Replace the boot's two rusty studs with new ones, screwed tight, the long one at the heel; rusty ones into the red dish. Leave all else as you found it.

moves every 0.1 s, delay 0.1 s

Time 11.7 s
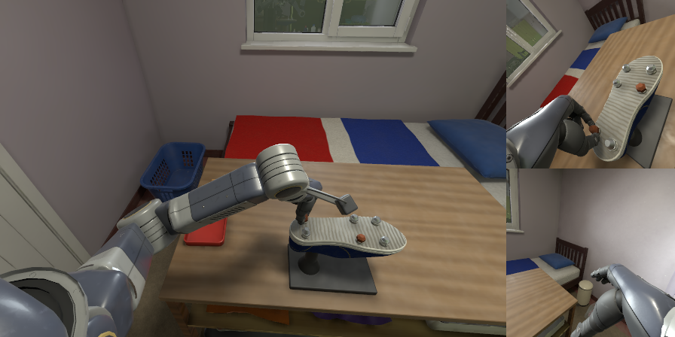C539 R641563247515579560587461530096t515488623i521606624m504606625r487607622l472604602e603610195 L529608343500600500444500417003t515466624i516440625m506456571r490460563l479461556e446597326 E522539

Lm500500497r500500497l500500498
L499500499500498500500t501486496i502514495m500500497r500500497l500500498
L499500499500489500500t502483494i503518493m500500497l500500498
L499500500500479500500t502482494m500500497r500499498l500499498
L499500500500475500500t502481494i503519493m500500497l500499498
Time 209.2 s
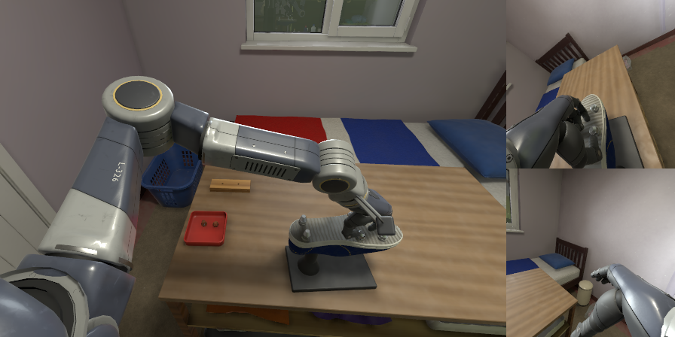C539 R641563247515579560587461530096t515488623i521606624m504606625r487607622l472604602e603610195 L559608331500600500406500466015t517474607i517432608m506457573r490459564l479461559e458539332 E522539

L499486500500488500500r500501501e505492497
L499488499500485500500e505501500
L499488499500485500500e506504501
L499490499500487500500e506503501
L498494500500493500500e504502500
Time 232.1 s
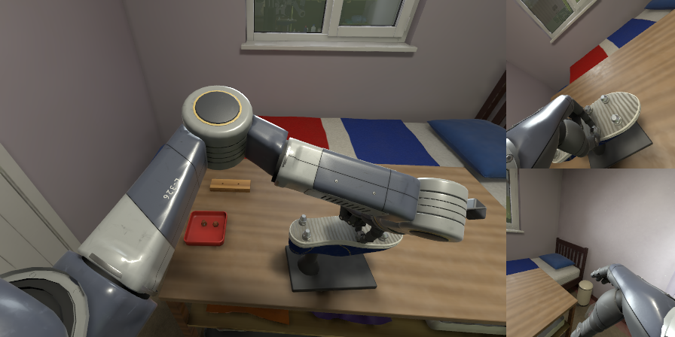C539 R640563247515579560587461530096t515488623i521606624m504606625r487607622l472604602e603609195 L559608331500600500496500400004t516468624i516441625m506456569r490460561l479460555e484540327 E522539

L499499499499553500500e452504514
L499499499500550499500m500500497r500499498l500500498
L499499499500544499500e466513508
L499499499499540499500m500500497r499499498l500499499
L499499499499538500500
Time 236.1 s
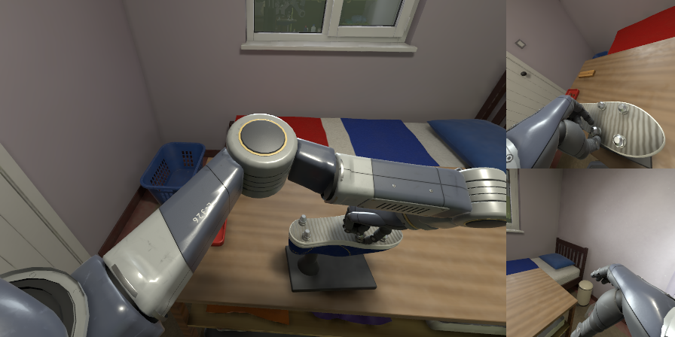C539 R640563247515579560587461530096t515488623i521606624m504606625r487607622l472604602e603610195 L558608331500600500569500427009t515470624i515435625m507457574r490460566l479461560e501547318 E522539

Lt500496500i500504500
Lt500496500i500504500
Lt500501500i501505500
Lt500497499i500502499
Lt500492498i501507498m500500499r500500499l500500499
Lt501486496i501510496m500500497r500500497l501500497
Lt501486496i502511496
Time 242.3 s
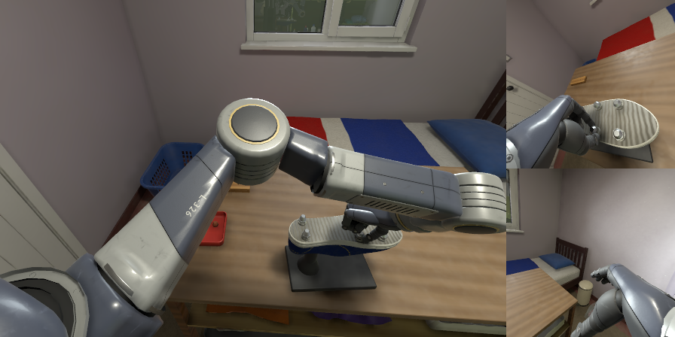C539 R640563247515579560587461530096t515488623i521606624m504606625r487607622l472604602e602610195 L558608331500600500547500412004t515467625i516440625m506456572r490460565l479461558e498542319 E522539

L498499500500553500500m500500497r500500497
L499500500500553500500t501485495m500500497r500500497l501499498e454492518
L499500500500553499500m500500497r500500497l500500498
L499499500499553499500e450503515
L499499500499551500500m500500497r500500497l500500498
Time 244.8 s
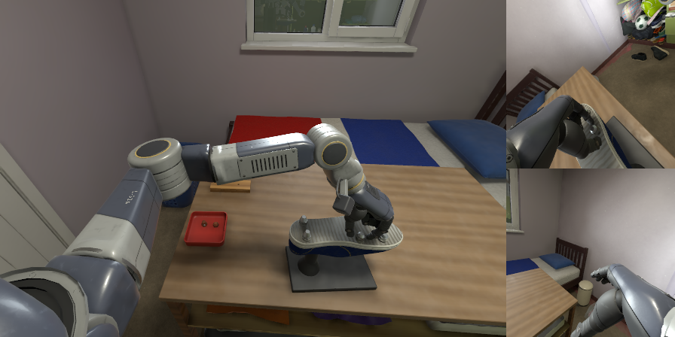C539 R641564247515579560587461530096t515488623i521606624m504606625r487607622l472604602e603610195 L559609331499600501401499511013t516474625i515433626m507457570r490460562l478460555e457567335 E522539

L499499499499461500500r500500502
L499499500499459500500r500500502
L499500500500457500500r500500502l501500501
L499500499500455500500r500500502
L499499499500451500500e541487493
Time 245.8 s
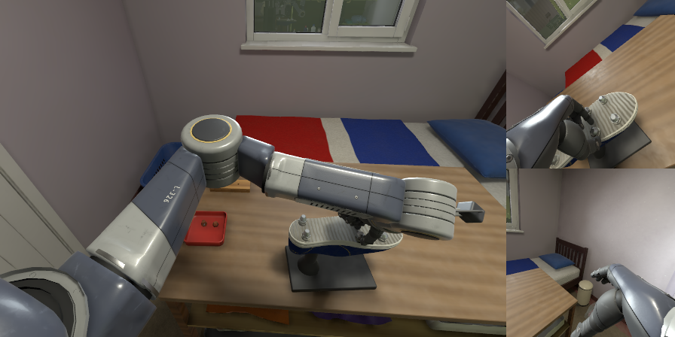C539 R640563247515579560587461530096t515488623i521606624m504606625r487607622l472604602e603610195 L558608331500600500518500402013t516473624i515433626m506457574r490460565l479461559e488553327 E522539

L498500498500447501500e542479470
L498498498500459500500e532483475
L499498499500480500500
hold
hold
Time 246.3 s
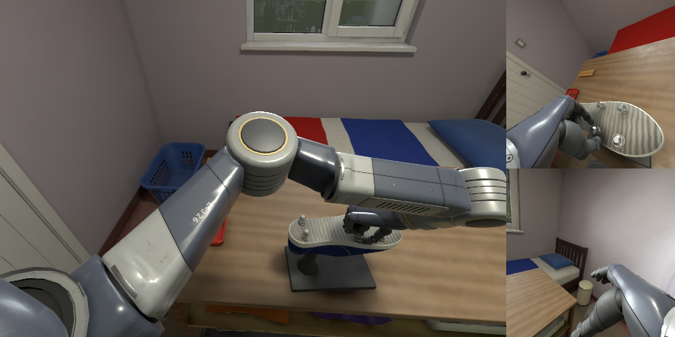C539 R640564247515579560587461530096t515488623i521606624m504606625r487607622l472604602e602610195 L558608331500600500569500428013t516473624i515433626m506457574r490460565l479461559e500546318 E522539

Lt499496500i500507499
hold
Li500506500
L499499499t500496500i500504500
Li500504500
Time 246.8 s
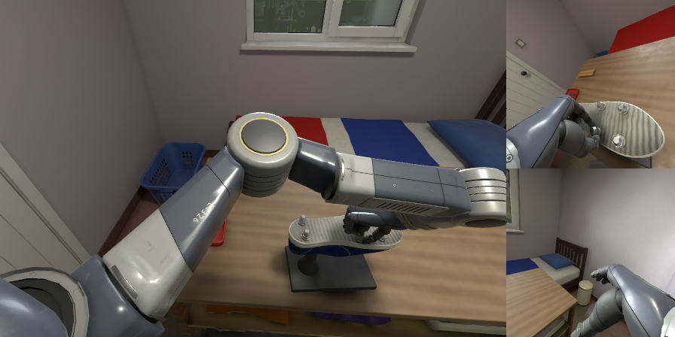C539 R640564247515579560587461530096t515488623i521606624m504606625r487607622l472604602e602610195 L558609331500600500569500428007t515470624i515439626m506457574r490460565l479461559e501547318 E522539

Lt500501500i500501500
Lt501496499i501506498
Lt501491497i502510496m500500497r500499498l500500498
Lt501487496i502513495r500500497
Li502512496m500500497l501500497
Lm500500497r500500497
Lm500500497r500500497l501499498
Lm500500497l500500498
Lm500500497r500500497l500500498
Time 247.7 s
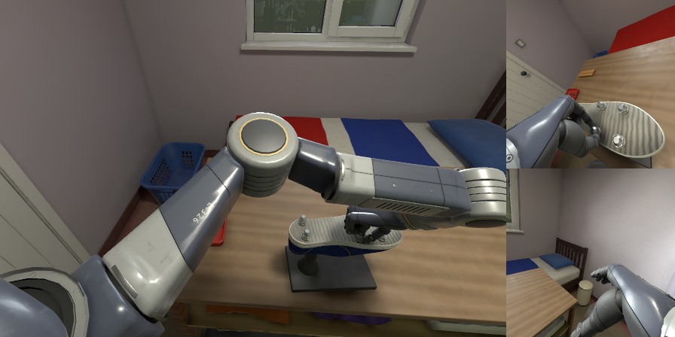C539 R640564247515579560587461530096t515488623i521606624m504606625r487607622l472604602e602610195 L558609331499600500569500428004t515468624i516442625m506456569r490460561l480461556e501547318 E522539

hold
L499499499500512500500m500500497r500499497l500499498
L499499500500533499500e479486512
L499499500500548499500m500500497l500499498
L499499500500553500500e462484518
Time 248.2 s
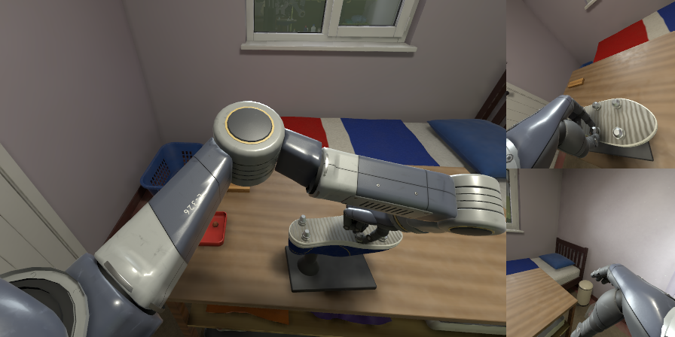C539 R640564247515579560587461530096t515488623i521606624m504606625r487607622l472604602e602610195 L558608331500600500542500409004t515468624i516442625m506456565r491459557l479460553e496544321 E522539

L499499500500553500500m500499498r499499499l500499499
L499499499500553500500e454493517
L500499499499553500500
L499500499499552499500r500498499e452505514
L499499498499549499500e458506510
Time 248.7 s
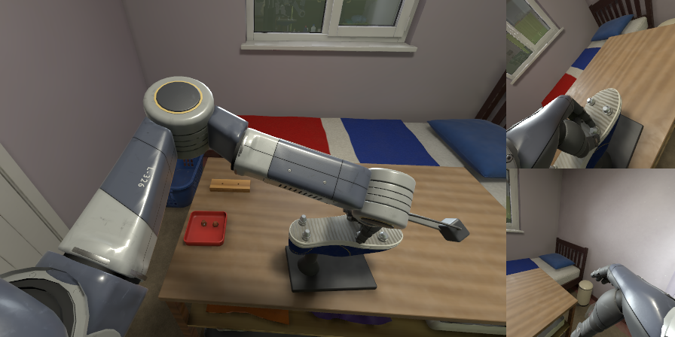C539 R640563247515579560587461530096t515488623i521606624m504606625r487607622l472604602e603610195 L559608331499600500445499417005t515468624i516442625m506455563r490459556l478459551e473539330 E522539

L499499498500543499500e468507506
L499499499500539499500
L499499499499538500500
L499499499499537500500e490529506
L499499499500537499500e496536505
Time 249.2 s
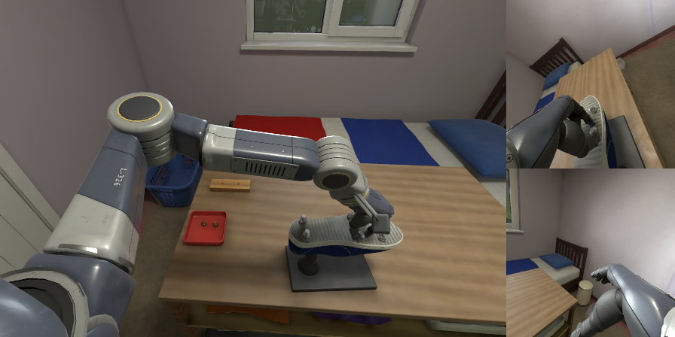C539 R640563247515579560587461530096t515488623i521606624m504606625r487607622l472604602e603609195 L559608331499600500402499481005t515468624i516441625m506455563r490457556l478459551e456546334 E522539

Re500500500 L499499499500539499500e506554504
L499499499500542500500e520556500
L498500499500546500500
L498500499500550500500
L498499499501543500500t501494499i501507498
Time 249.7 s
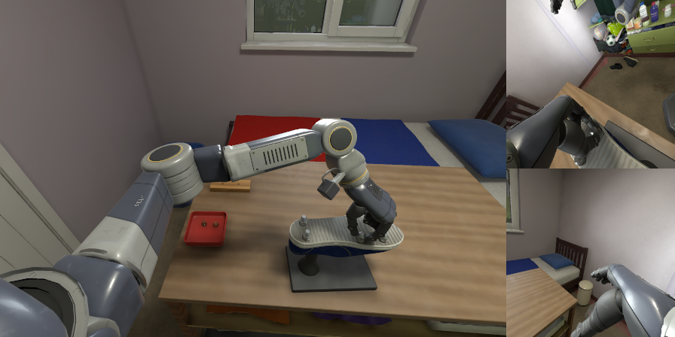C539 R641563247515579560587461530096t515488623i521606624m504606625r487607622l472604602e603610195 L559609330500600499417500556005t515468624i516441625m506455563r490457556l478459551e462569335 E522539

L498499499501522500500t500499500i500501500
Lt500501500i500498500
Lt500502500i500497500
L498500500500489500500t500503500i500496500e491497503
L499500500500468500500t500504500
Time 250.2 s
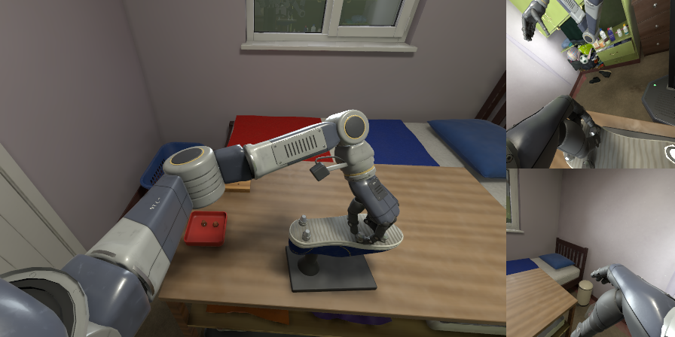C539 R640563247515579560587461530096t515488623i521606624m504606625r487607622l472604602e603610195 L559608330500600500436500577008t516470624i516439626m506455563r490457556l478459551e472569333 E522539

L498499500501454500500i499495500m500500502r500501502l500501502
L498499500500453499500t499501500m500503504r500503503l500501504e465491504
L498499500500455499500m500500505r500502506l500501503
L499499499500458500500m500502506r500501503l501501505e486475502
L499500499499460500500m500500507r500500502
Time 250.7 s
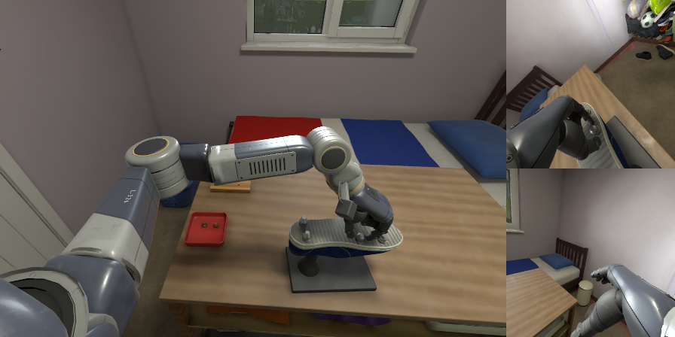C539 R641564247515579560587461530096t515488623i521606624m504606625r487607622l472604602e602610195 L559609331500600501400500506013t515473624i515433626m506456567r490460560l478460555e456566335 E522539

L499499499499460500500r500500502l501501504e504483500
L499499500500459499500m500499504l500500502
L499499500500457500500r500500502
L499499500500453500500r500500502l500500501e534484495
L499499499500449500500r500500502
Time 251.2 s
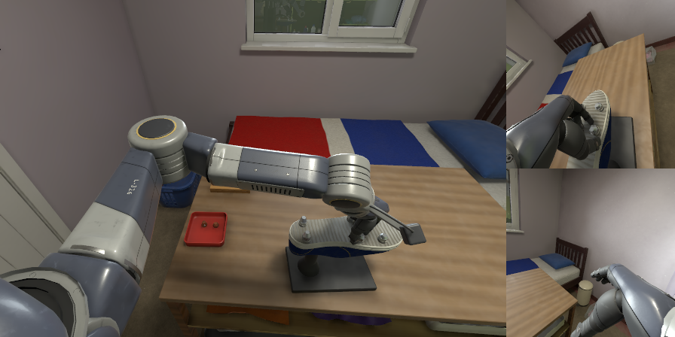C539 R641564247515579560587461530096t515488623i521606624m504606625r487607622l472604602e602610195 L559609331499600500425499434013t515473624i515433626m506457574r490460563l478461559e461556335 E522539

L499499500500447500500r500500502e550494488
L499499500500447500500r500500502
L498499499500447501500e551501481
L498500498500446501500e549499477
L498500498500446501500e546490473
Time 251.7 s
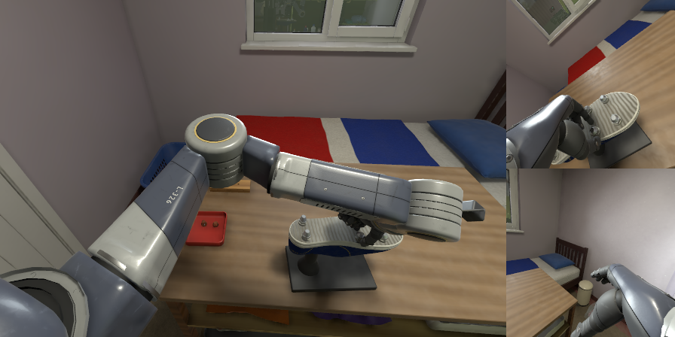C539 R640563247515579560587461530096t515488623i521606624m504606625r487607622l472604602e603610195 L559608331500600500524500403013t515473624i515433626m506457574r490460566l479461560e490551326 E522539

L498500498500448501500e539484471
L499498499500465500500e525487479
L499498499500487500500
L497499500500498500500
Lt500498500i500504500
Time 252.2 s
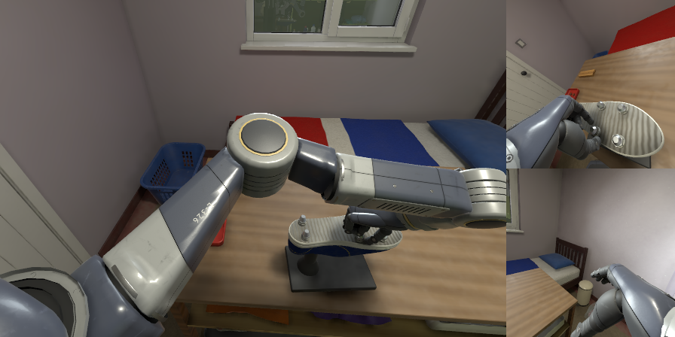C539 R640564247515579560587461530096t515488623i521606624m504606625r487607622l472604602e602610195 L558609331500600500569500428013t515473624i515433626m506457574r490460566l479461560e501547318 E522539

L499500499t500495500i500506500
Li500506500
Lt500496500i500506500
Lt500496500i501506500
Lt500496500i500502499
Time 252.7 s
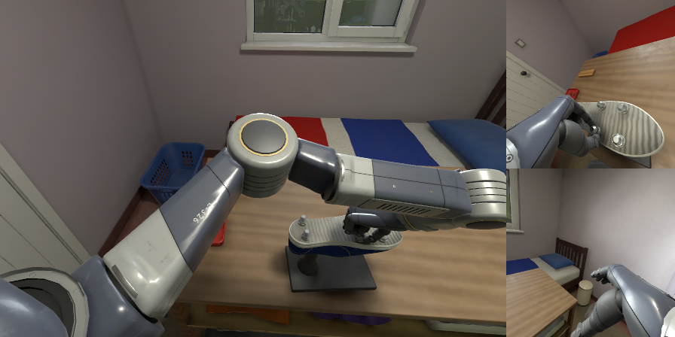C539 R640564247515579560587461530096t515488623i521606624m504606625r487607622l472604602e602610195 L558609331500600500569500428005t515468625i515440626m506457574r490460566l479461560e501547318 E522539

Lt501497499i501506498
Lt501492497i502510496m500500498r500500498l500500498
Lt501487496i502515495m500500497r500500497l501500497
Lm500500497
Lm500500497r500500497l501499497
Lm500500497r500500497
Lm500500497l500500498
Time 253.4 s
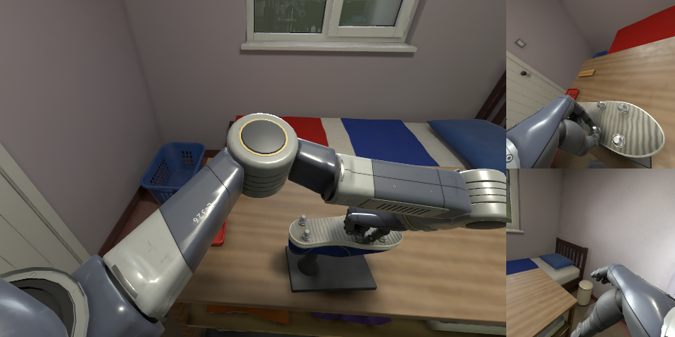C539 R640564247515579560587461530096t515488623i521606624m504606625r487607622l472604602e602610195 L558609331500600500569500427004t515467624i516441626m506456571r490460562l479460556e501547318 E522539

L499499499500501500500t502487496i503514495m500500497r500500497l500500498
L499499500500517500500t502479492i504522491m500500497l500500498e490485503
L499499500500538499500t503476490i505525489m500500497r500499497l500499498e476474510
L499499500500549499500t503476490i504526488m500500497l500499498
L499499500500551500500m500500497r500499498
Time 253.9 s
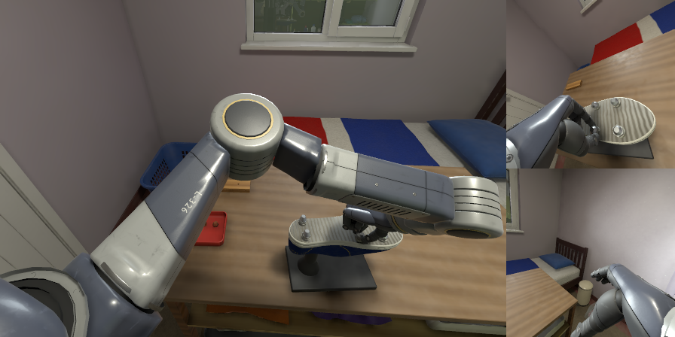C539 R640563247515579560587461530096t515488623i521606624m504606625r487607622l472604602e602610195 L558609331500600500537500407003t515466624i516441625m506456566r490459558l479460553e496541320 E522539

L499499500500551500500
L499499500500551500500m500499498r499499499l500499499e454496518
L499499499500551500500
L499499499499551500500e455506513
L499499499499547499500r500499499
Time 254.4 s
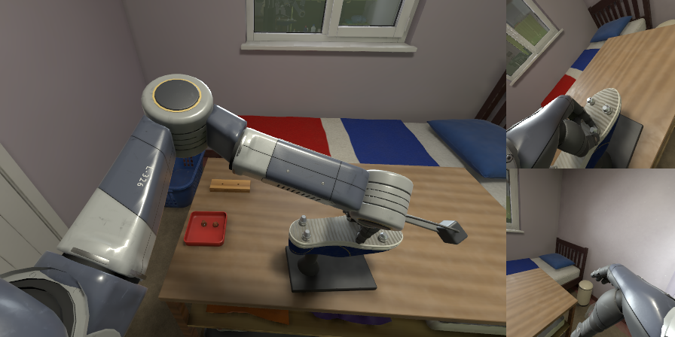C539 R640564247515579560587461530096t515488623i521606624m504606625r487607622l472604602e602610195 L559609331499600500444500417003t515466624i516441625m507455563r490458557l478458551e472538330 E522539

L499499499499541499500e468513508
L499499499500537499500
L499499499500536499500
L499499499499536500500
L499499498499537500500
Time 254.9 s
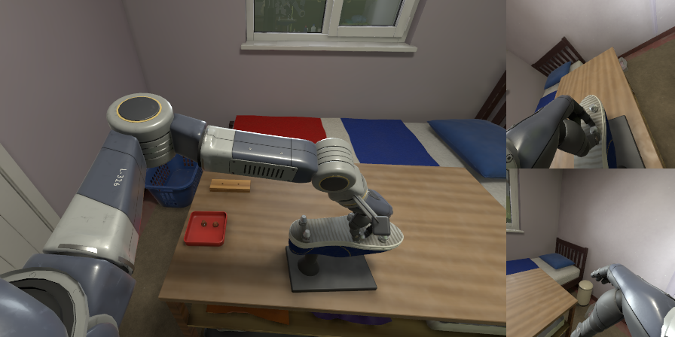C539 R640564247515579560587461530096t515488623i521606624m504606625r487607622l472604602e602610195 L559609331500600500402500478003t518467624i516441625m507455563r490457556l478458551e456546334 E522539

L499499498500538500500e505532503
L499499498500537500500
L499499497500525500500t496476491
L498499497500511500500
Lt492476491
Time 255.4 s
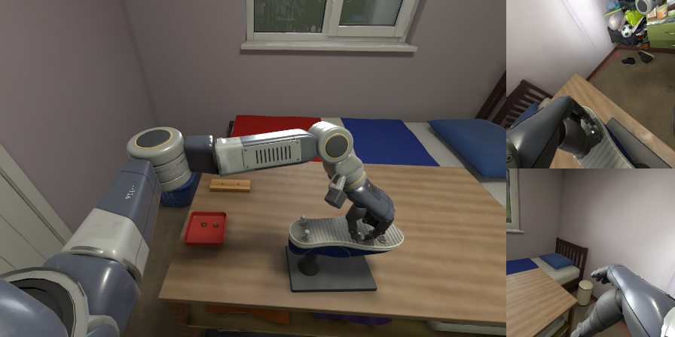C539 R640564246515579560587461530096t515488623i521606624m504606625r487607622l472604602e602610194 L559609331500600500406500534003t523466624i516441625m507455563r490457556l478458551e458562335 E522539

Lt493480493i504523491
L498499497500501500500t496492497i501510497
Lt500501500i500499500
Lt500502500i499499500
Lt500503500i500498500
Lt500503499i500497499
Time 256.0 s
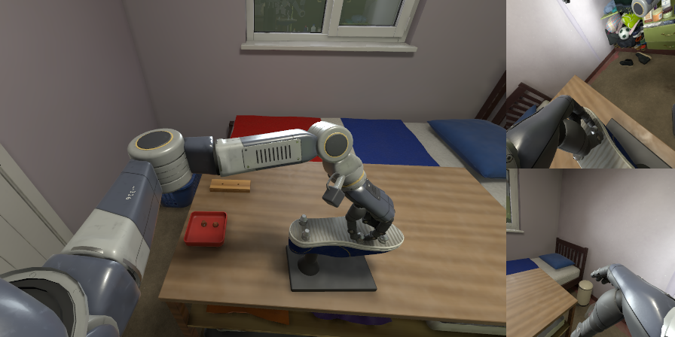C539 R640564246515579560587461530096t515488623i521606624m504606625r487607622l472604602e602610195 L559609330501600499406501535006t523468624i515439626m507455563r490457556l478458551e458562335 E522539

Lt497505500i500494499m500501504r500500503l501502502
Lt495503500r500501504l501502503
Lt494502501m500501508r500502507l501502506
Lt495501500m500500505l500501505
Lm500499504r500500503l500501503
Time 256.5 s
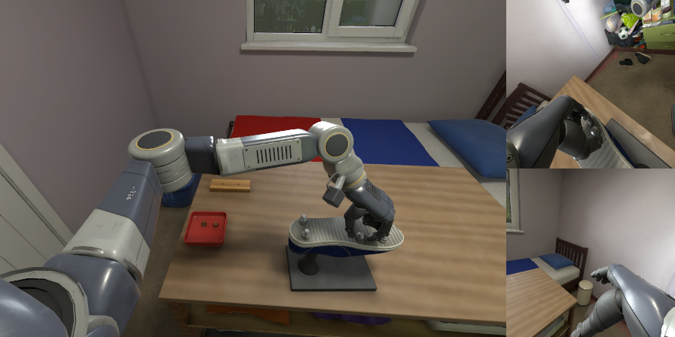C539 R640564247515579560587461530096t515488623i521606624m504606625r487607622l472604602e602610195 L559609330500600500406500535013t518473624i515433625m507456569r490459562l479461556e458562336 E522539

Lt498500500i500501500m500500502r500500502l500500502
Lm500500502r500500502l500500502
Lm500500502
Lm500500502r500500502
L499499499
L499492499m500500502
Re501500500 L498482499t500503500i500497500e500488500
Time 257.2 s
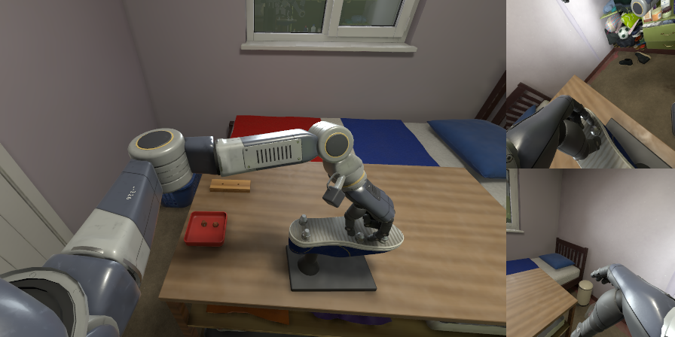C539 R640564247515579560587461530096t515488623i521606624m504606625r487607622l472604602e602610195 L559609330500600500406500535013t515473624i515433625m507456573r490459566l478461559e459562336 E522539

L492474498502499498500t500512500i500489500e491484500
L485468497503498495500t500520500i500481500e479487500
L476467495505497490500t500525500i500475500e463488498
L467471494507497487500t500526499i500474499
L463476493508496486500t500521498i500480498
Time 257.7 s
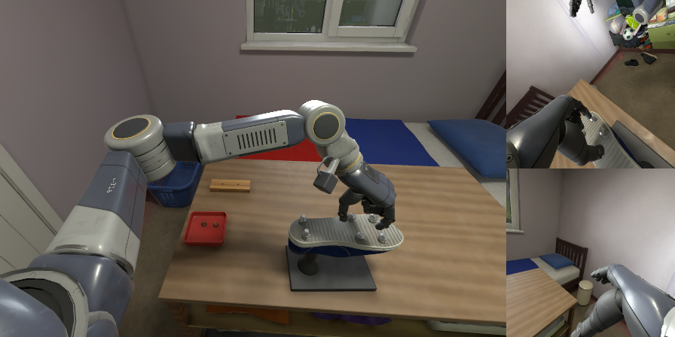C539 R640564247515579560587461530096t515488623i521606624m504606625r487607622l472604602e602610195 L553595330508600505406506533041t515491625i515414626m507456575r490459566l478461559e449555335 E522539

L463478493507496486500
L463480492507496487500
L463481492507496487500e447508477
L465483493507496488500e451509474
L469484494506497489500
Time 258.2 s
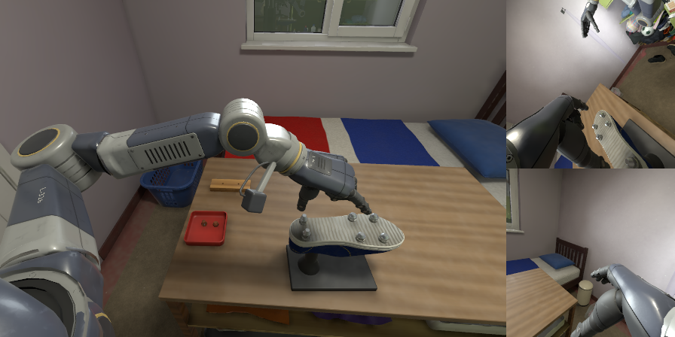C539 R641563247515579560587461530096t515488623i521606624m504606625r487607622l472604602e603610195 L535582326533592521408526528072t515512623i515395624m507456575r490459566l478461559e419557326 E522539

L475488495504498492500
L482491496503498495500
L490495497
hold
hold
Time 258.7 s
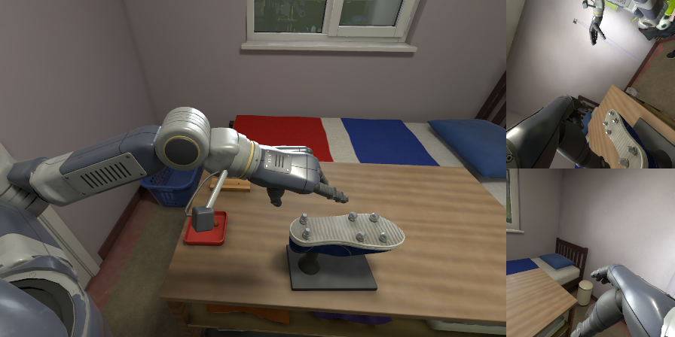C539 R641563247515579560587461530096t515488623i521606624m504606625r487607622l472604602e604609195 L524575325543585530411537526072t515512623i515395624m507456575r490459566l478461559e404562316 E522539

hold
hold
hold
hold
hold
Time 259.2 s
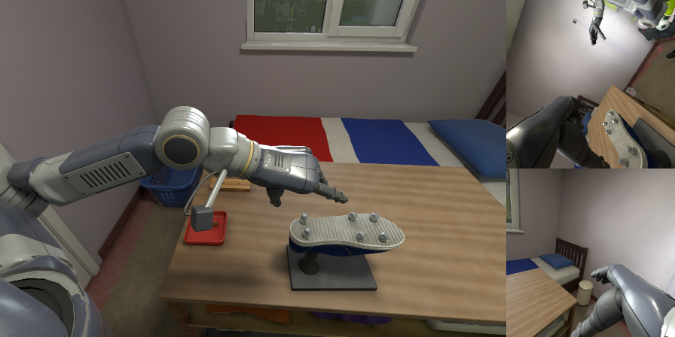C539 R641563247515579560587461530096t515488623i521606624m504606625r487607622l472604602e603609195 L524575325543585529411536526072t515512623i515395624m507456575r490459566l478461559e404562316 E522539

hold
hold
hold
hold
